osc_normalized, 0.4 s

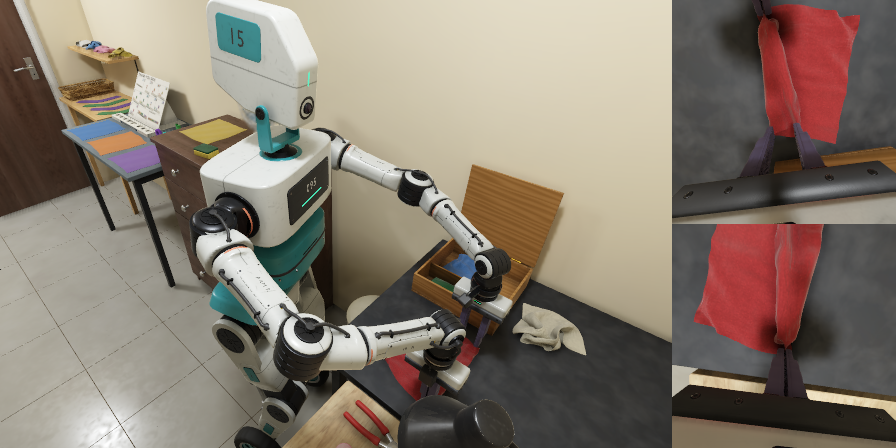R 528 -165 22, -1 0 -100, 96 -29 -1, 2. L 588 40 53, 0 0 -100, -95 30 0, 36. Base. Camera 543 -704 883, -35 74 -58, 91 42 0

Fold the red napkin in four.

[0.000, 0.000, 0.000, 0.000, 0.000, 0.000, 1.00, -0.030, 0.011, 0.038, 0.000, 0.000, 0.000, 0.44, 0.000, 0.000, 0.000]
